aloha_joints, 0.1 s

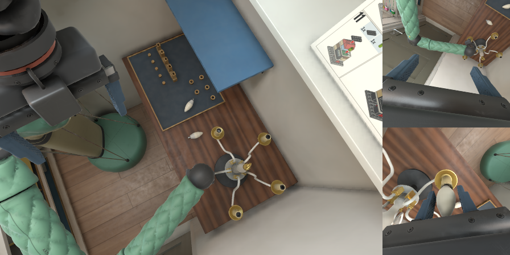R joints 37 62 -47 115 67 -93 -35, 656 -394 265, 1 0 -100, -98 20 -1, 46. L joints 124 2 -71 91 126 -89 43, 464 -316 933, -6 -28 -96, 83 51 -20, 110. Torso joints 916. Base. Camera 601 -400 1215, 5 24 -97, 99 -11 2
[2.162, 0.029, -1.241, 1.583, 2.193, -1.556, 0.749, 1.00, 0.654, 1.085, -0.825, 2.013, 1.167, -1.623, -0.607, 0.42, 0.916, 0.000, 0.000, 0.000]

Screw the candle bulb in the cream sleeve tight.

[2.163, 0.029, -1.241, 1.583, 2.193, -1.556, 0.749, 1.00, 0.688, 1.100, -0.871, 2.017, 1.174, -1.599, -1.059, 0.42, 0.916, 0.000, 0.000, 0.000]
